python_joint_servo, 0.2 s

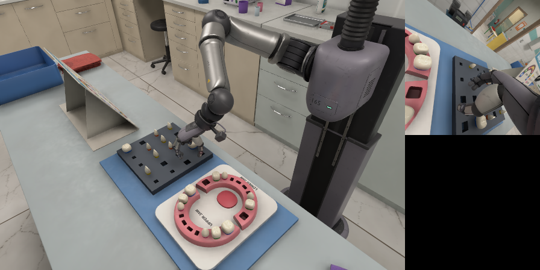R joints 126 45 46 114 -111 -74 111, 511 -188 87, 0 2 -100, 74 -67 -1, 42, tips 13 12 105, 20 67 105, 5 67 105, -9 34 55. Torso joints 757. Base. Camera 837 300 645, -47 -61 -64, -76 64 -5
arm.servo_j([2.195, 0.783, 0.801, 1.987, -1.929, -1.292, 1.942])
arm.gripper.move(0.042)
arm.move_thumb(0.013, 0.012, 0.105)
arm.move_index(0.020, 0.067, 0.105)
arm.move_middle(0.005, 0.067, 0.105)
arm.move_ring(-0.009, 0.034, 0.055)
torso.move(0.757)
base.move(0.000, 0.000, 0.000)

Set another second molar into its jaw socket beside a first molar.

arm.servo_j([2.290, 0.978, 0.715, 2.124, -2.041, -1.187, 1.710])
arm.gripper.move(0.043)
arm.move_middle(0.005, 0.066, 0.105)
